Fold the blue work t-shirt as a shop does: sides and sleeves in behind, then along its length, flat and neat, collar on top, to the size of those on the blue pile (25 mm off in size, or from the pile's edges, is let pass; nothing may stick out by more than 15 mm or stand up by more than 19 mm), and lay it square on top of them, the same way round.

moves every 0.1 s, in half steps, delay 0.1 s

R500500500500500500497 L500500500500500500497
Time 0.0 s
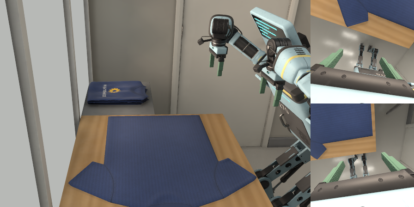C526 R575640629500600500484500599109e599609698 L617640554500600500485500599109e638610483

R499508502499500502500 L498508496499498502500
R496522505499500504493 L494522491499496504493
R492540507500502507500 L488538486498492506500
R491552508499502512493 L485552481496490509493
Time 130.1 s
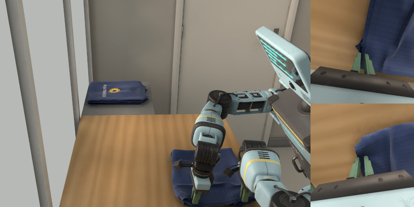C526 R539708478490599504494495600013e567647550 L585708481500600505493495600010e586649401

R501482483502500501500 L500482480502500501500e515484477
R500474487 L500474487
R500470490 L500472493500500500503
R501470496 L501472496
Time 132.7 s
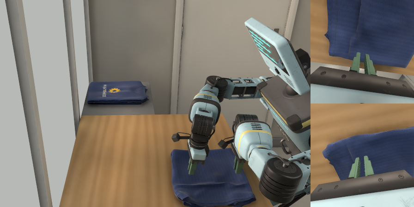C526 R538698511489599505494495600013e567642582 L583698514500600505494495600013e588643433

B499482500
B500487500
B500493500
L498500499
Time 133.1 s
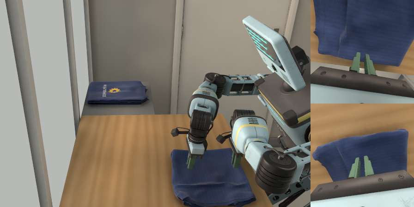C526 R538698517489599505494495600013e567642588 L583698520500600505494495600013e587643440

hold
hold
hold
hold
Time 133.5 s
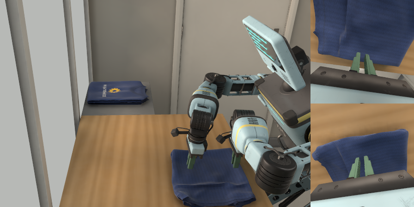C526 R538698517489599505494495600013e567642588 L583698520500600505494495600013e587643439

R498500509 L501500511
R495498519498500499500 L503500520
R493496532500500497500 L503498532
R492496540498500496500 L506498542497500500500
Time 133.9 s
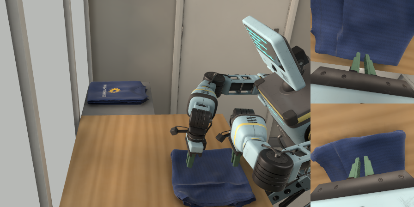C526 R537698521490599504494495600013e566642592 L583698524500600505494495600013e585643444

R490496546498500496500 L506498548
R488496549498500496500 L507498550497500500500
R488498549498500496500 L507498550
R488498549498500496500 L506498552
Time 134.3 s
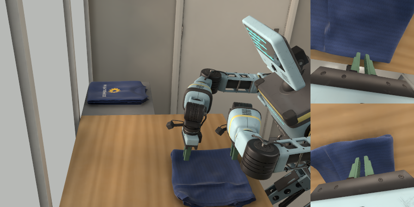C526 R534697531493600503494497600013e564642603 L585697535500600503494497600013e578642456

R489498547499500494500 L506500552498500499500
R489498547498500493500 L507500550497500500500e484490561
R489498547498500493500 L507500550497500500500e487490560
R486498547498500493500 L507500550497500500500e489490560
